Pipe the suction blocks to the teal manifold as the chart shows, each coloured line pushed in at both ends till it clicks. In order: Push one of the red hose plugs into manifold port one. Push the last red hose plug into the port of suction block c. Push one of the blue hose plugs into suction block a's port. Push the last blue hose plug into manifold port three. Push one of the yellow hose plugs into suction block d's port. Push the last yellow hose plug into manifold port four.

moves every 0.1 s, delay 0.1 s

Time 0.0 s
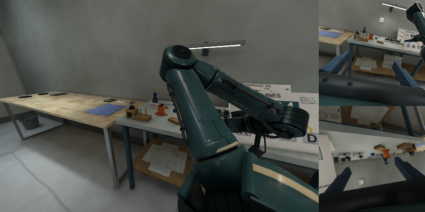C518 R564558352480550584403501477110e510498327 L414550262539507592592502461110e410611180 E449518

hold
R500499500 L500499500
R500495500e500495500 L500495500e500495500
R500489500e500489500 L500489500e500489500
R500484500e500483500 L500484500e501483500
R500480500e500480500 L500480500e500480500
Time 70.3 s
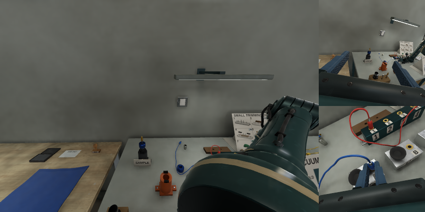C518 R587638364525564573595500468015e591530317 L414550262539507592592502461110e410611180 E449518

R500509500
R500511500
R500512500
R500511500
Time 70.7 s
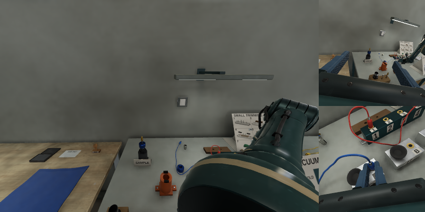C518 R587639364525563573595500468014e591532319 L414550262539507592592502461110e410611180 E449518

R501501501500500500500
R500501500498500501500
hold
hold
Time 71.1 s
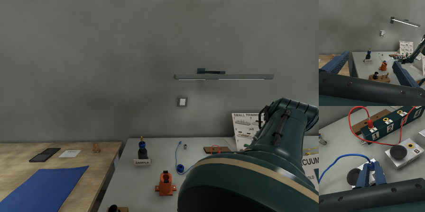C518 R586639364525563573595500468014e590531318 L414550262539507592592502461110e410611180 E449518

hold
hold
R500500499498500501500
R500499499
hold
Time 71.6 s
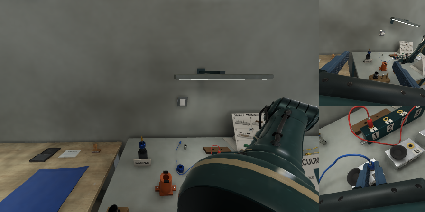C518 R587639364524565572595500468014e591531318 L414550262539507592592502461110e410611180 E449518

hold
hold
R500499499500500500514
R500499499500500500509
hold
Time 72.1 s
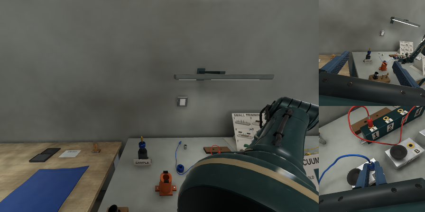C518 R587639363524565572595500468023e591530318 L414550262539507592592502461110e410611180 E449518

hold
R499497499
R498493495
R497485489501502501500
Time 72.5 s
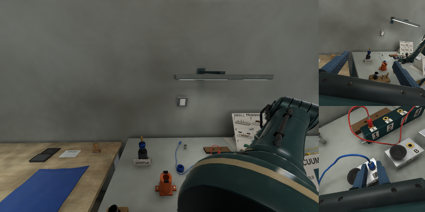C518 R586638363524565572595500468023e591529317 L414550262539507592592502461110e410611180 E449518

R495477483502504503500
R493470482503508507500
R493467484504513511500
R493468491506518515500
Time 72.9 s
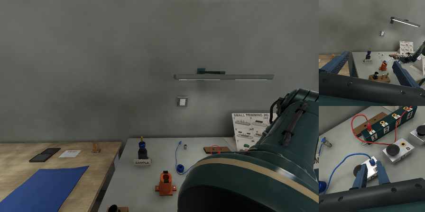C518 R584627356526564572591508460023e593520308 L414550262539507592592502461110e410611180 E449518

R491471500508522518500
R489475511509524519500e508496480
R488480519509524519500
R487485525508524519500
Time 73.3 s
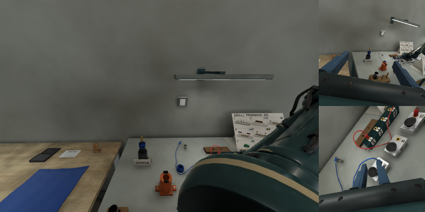C518 R580616358533564570568536436023e595517299 L414550262539507592592502461110e410611180 E449518

R485490529508524520500
R484493531509524520500
R485495532509524520500
R485496532508524520504
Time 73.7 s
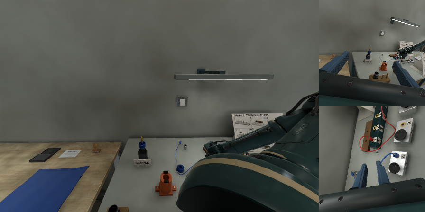C518 R573612370538565565528559424023e597525304 L414550262539507592592502461110e410611180 E449518

R485497532508524519500
R485498532508524519500
R485498532509524520500e494526521
R485499533509524520500
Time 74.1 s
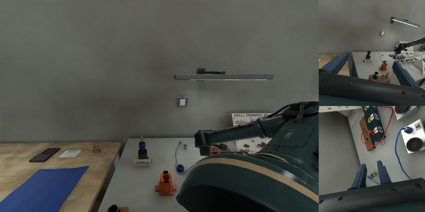C518 R568611382541569560488569429027e596533311 L414550262539507592592502461110e410611180 E449518

R485500532509524519500
R484501532508524519500
R484501532508524520503
R484501533509524520500
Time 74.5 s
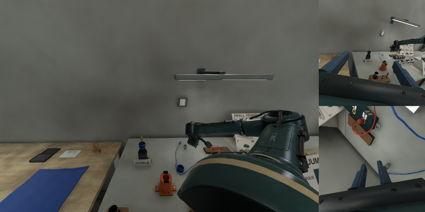C518 R561611398541574553441566454027e589544323 L414550262539507592592502461110e410611180 E449518

R484502533509524520500
R484503532509524519497
R484505532509524519500
R484507532509523519500
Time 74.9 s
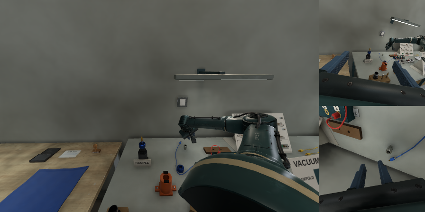C518 R554612412538579549413549489027e580549332 L414550262539507592592502461110e410611180 E449518

R485510531509523520500
R485513530509524520500
R486518528508523519500
R487522525507521517500
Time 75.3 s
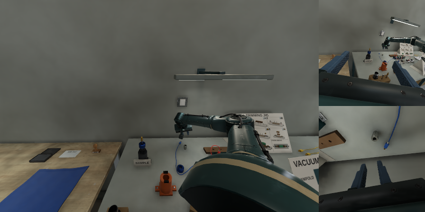C518 R548617425531582547406521526027e569554340 L414550262539507592592502461110e410611180 E449518

R490524521506517514500
R492521515505511510500
R495516510503506505500
R498510506
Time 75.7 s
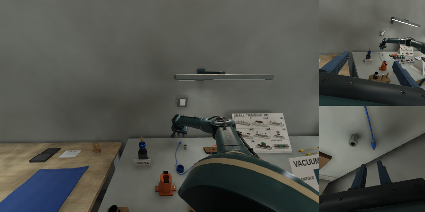C518 R544625432527584547412502547027e562558343 L414550262539507592592502461110e410611180 E449518

R499504503501500501500
R500501500
R500500499500500500500
hold
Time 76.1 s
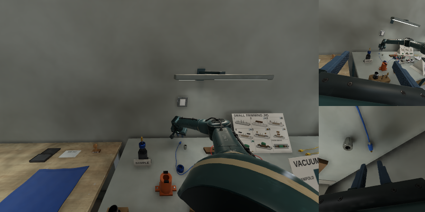C518 R543628434526584548413499549027e560560344 L414550262539507592592503461110e410611180 E449518

hold
R501506502501501499500
R501513504503502498500
R501523507505503497500
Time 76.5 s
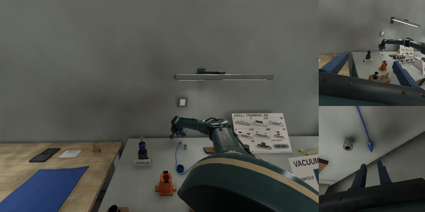C518 R543630435528583549413500550027e559561344 L414550262539507592592503461110e410611180 E449518

R502529508506504496500
R502530506505503496500
R501527504504502497500
R501521502
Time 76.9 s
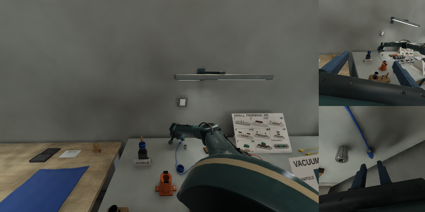C518 R544641437534578553416501554027e551568345 L414550262539507592592502461110e410611180 E449518

R501516501e490506501
R501511500
R499508500
R500506500
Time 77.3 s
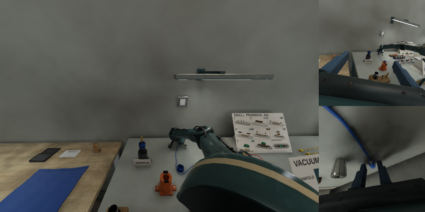C518 R544647438535577554416501554027e547570346 L414550262539507592592502461110e410611180 E449518

R500503500
hold
hold
R500502500500500501500
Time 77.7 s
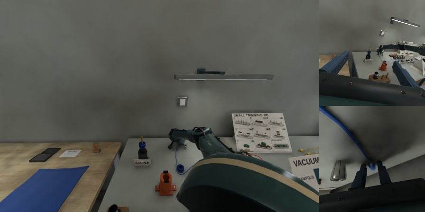C518 R544648438535576554416501554027e547571346 L414550262539507592592502461110e410611180 E449518

R499500501500500501473
hold
hold
hold
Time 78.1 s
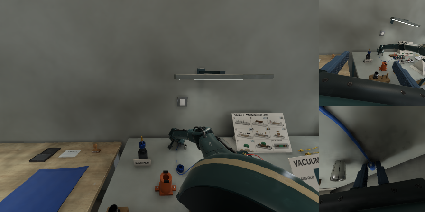C518 R544647438535577554416500554016e547570346 L414550262539507592592502461110e410611180 E449518

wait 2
R500499500
R500494499
R500486499
R500474496499499499500
